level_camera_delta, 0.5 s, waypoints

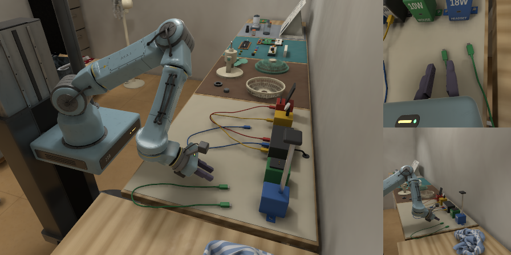R 41 548 550, 80 59 -6, -7 0 -100, 24. Base. Camera 608, -1 56 83, 100 2 0

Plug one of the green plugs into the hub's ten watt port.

R540544496500496500500 B500500500
